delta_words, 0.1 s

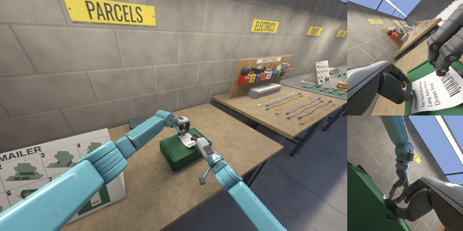R 109 442 437, -23 55 80, -32 -82 47, 24, tips 16 25 125, 21 64 125, 5 64 125. L 67 454 539, 17 97 18, -63 25 -74, 20, tips 20 -30 124, 21 -65 126, 4 -65 125. Base. Head 4 32. Camera 554, 0 53 85, 100 0 0

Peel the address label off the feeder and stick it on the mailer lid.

R right 2 up 1 near 2 tipaway 0 close 1t499500499i500500500m500500500 L left 4 down 10 away 1 tipleft 1 open 7t490507501i500500499m500501500 B500500500
